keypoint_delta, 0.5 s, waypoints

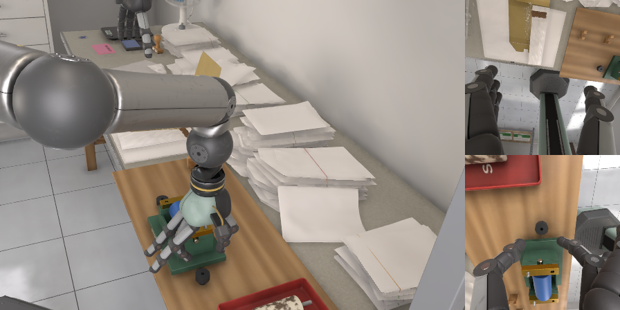R -15 627 659, -1 100 -1, -91 -2 -42, 48, tips 0 -35 145, 23 102 129, 0 30 147, -23 99 133. L -218 406 1176, 0 100 0, 48 0 -88, 126, tips 0 76 145, 23 -74 147, 0 -74 147, -23 -74 147. Base. Camera 726, 3 53 85, 100 -6 0

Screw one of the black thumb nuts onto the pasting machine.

R498536499488500493521502509t500507499i500498502m500492498r500503498 L500500501 B500500500
